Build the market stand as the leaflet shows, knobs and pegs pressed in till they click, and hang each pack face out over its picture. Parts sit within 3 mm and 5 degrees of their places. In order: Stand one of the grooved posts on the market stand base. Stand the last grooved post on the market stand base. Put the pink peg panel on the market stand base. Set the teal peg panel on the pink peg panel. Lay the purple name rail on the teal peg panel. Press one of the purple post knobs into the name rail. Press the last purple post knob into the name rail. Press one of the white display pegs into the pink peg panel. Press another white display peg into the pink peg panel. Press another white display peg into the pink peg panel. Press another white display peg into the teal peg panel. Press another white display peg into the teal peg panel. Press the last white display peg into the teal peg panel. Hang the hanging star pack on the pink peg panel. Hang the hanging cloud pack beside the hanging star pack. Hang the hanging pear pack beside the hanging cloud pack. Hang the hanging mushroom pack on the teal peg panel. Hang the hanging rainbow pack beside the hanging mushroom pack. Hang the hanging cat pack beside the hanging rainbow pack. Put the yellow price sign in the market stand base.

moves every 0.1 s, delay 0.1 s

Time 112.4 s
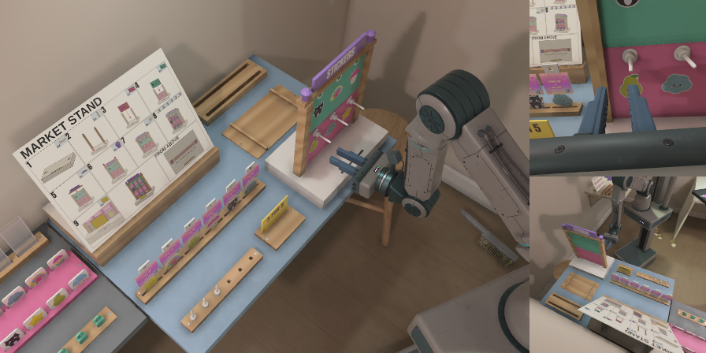C556 R543767444421517559559498581022e581670400

R498499475490492484500
R496500473490493484500
R491502472490494484500
R486504470489496484500
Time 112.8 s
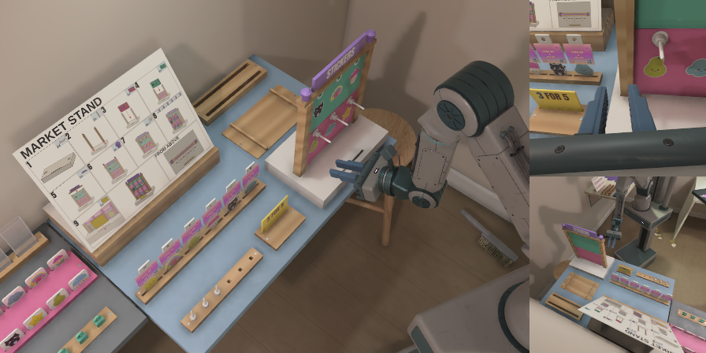C556 R541768434422541547551498586022e583656390

R480505469489497484500
R475506467489498484500
R470508466489500484500
R466509464489501484500
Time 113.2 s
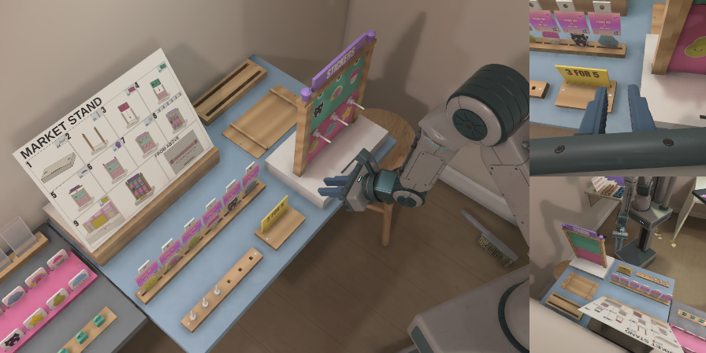C556 R531770421432564537548500588022e582648377

R464510463489502484500
R462511464489502484500
R460511465489503484500
R459512465490504485500
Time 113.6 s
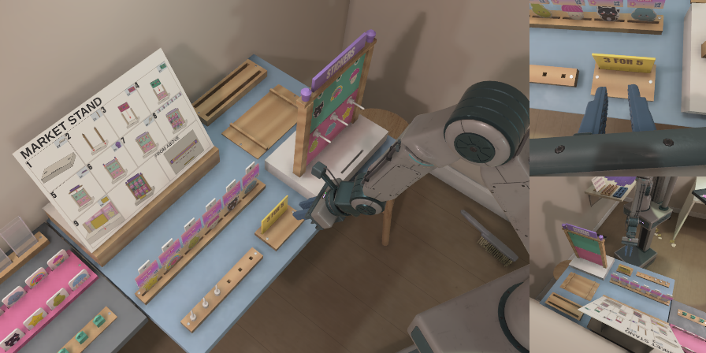C556 R515774406449582527551503586022e576647367

R459511465491504485500
R459512466491504486500
R459511467491504486500
R459511467491504486500e474527493
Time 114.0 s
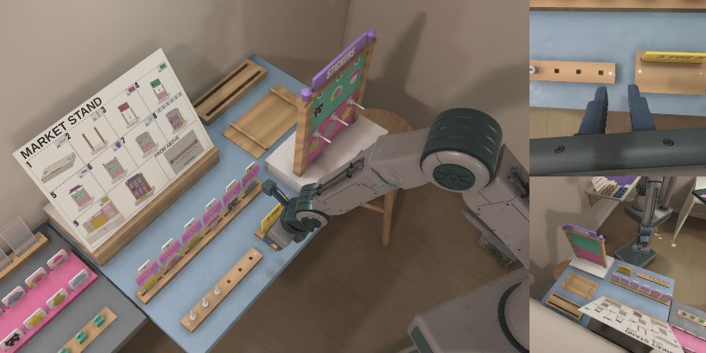C556 R498779392468593518557504582022e566654360

R459510466491504486500e473531495
R459510466491505486500e472537495
R460511467492505487500
R460513467492504487500
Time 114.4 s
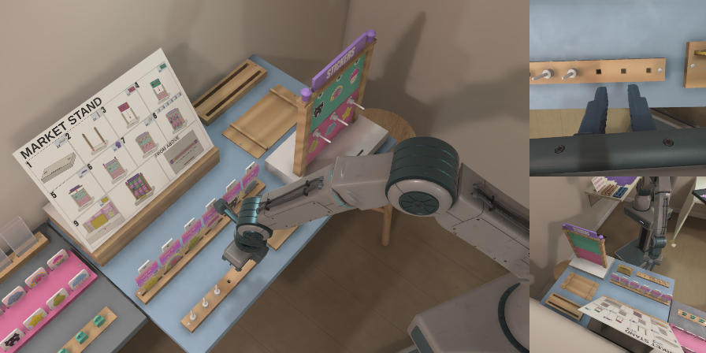C556 R482784378488599507562502578022e554668358

R467518473493503489500
R478527482495502493500
R489531491497501497500
R496528497
